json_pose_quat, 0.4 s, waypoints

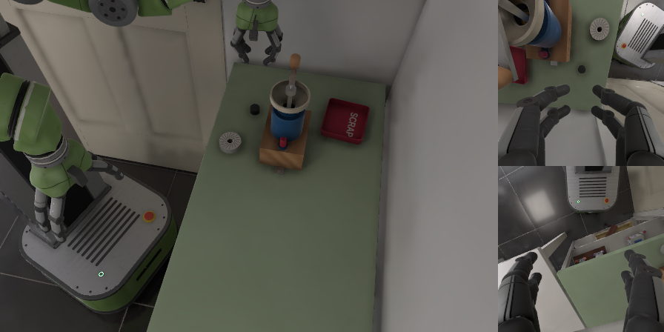R 373 -108 236, 0 0 -100, 0 100 0, 126, tips 18 -74 147, 18 74 147, -18 74 147, -18 -74 147. L 419 417 192, 0 0 -100, -91 -41 0, 33, tips 19 24 147, 18 -25 147, -18 -25 147, -18 25 146. Base. Camera 824 -256 918, -29 45 -84, 85 53 0
{"right": {"position": [0.373, -0.108, 0.236], "rotation": [0.001, 0.000, 1.000, 0.000], "gripper": 0.126, "thumb": [0.018, -0.074, 0.147], "index": [0.018, 0.074, 0.147], "middle": [-0.018, 0.074, 0.147], "ring": [-0.018, -0.074, 0.147]}, "left": {"position": [0.419, 0.417, 0.192], "rotation": [0.002, -0.841, 0.542, -0.001], "gripper": 0.033, "thumb": [0.019, 0.024, 0.147], "index": [0.018, -0.025, 0.147], "middle": [-0.018, -0.025, 0.147], "ring": [-0.018, 0.025, 0.146]}, "base": [0.000, 0.000, 0.000]}

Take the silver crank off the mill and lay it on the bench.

{"right": {"position": [0.373, -0.109, 0.236], "rotation": [0.002, 0.000, 1.000, 0.001]}, "left": {"position": [0.466, 0.426, 0.262], "rotation": [0.009, -0.635, 0.772, -0.017], "index": [0.018, -0.024, 0.147]}}
